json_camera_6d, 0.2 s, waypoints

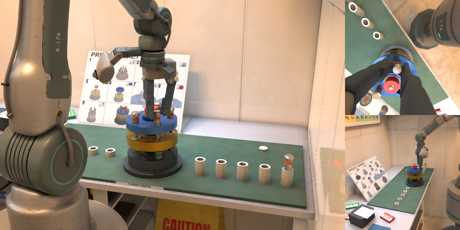R -54 -4 1089, -2 94 34, -94 10 -33, 24. Base. Camera 556, -1 -94 -34
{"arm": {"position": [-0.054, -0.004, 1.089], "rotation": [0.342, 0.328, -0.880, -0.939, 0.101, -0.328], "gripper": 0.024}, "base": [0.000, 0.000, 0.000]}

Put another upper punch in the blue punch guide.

{"arm": {"position": [-0.054, 0.004, 1.092], "rotation": [0.343, 0.328, -0.880, -0.939, 0.102, -0.327], "gripper": 0.015}, "base": [0.000, 0.000, 0.000]}
